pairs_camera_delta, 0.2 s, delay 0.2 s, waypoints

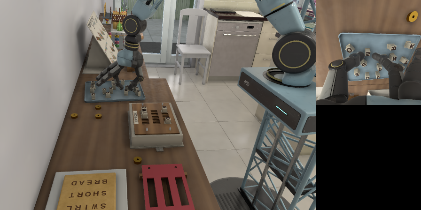R -146 -89 1161, -18 87 45, -96 -6 -27, 21, tips 0 -23 176, 30 125 157, 0 21 178, -30 125 156. Base. Camera 545, 7 -87 -48

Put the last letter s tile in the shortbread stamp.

position x=-2 y=+13 z=+8 rotation rx=+0.1 ry=+0.1 rz=+0.4 grip=+1 thumb thumb_x=+0 thumb_y=+0 thumb_z=+0 index index_x=+0 index_y=-1 index_z=+0 middle middle_x=+0 middle_y=+0 middle_z=+0 ring ring_x=+0 ring_y=+0 ring_z=+0 | base forward=-1 left=+0 turn_left=+0.0
